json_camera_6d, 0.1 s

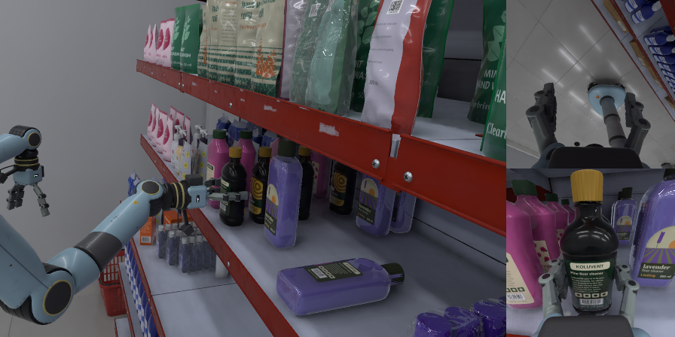R -38 56 1099, 89 -6 46, 46 26 -85, 69. L -678 132 1311, -7 96 26, 92 16 -35, 104. Camera 1546, 7 -96 -26
{"right": {"position": [-0.038, 0.056, 1.099], "rotation": [0.068, -0.965, -0.252, 0.457, 0.255, -0.852], "gripper": 0.069}, "left": {"position": [-0.678, 0.132, 1.311], "rotation": [0.383, -0.212, 0.899, 0.921, 0.161, -0.355], "gripper": 0.104}}

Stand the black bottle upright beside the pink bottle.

{"right": {"position": [-0.038, 0.055, 1.098], "rotation": [0.068, -0.965, -0.253, 0.457, 0.255, -0.852], "gripper": 0.102}, "left": {"position": [-0.677, 0.132, 1.311], "rotation": [0.383, -0.213, 0.899, 0.921, 0.161, -0.355], "gripper": 0.104}}
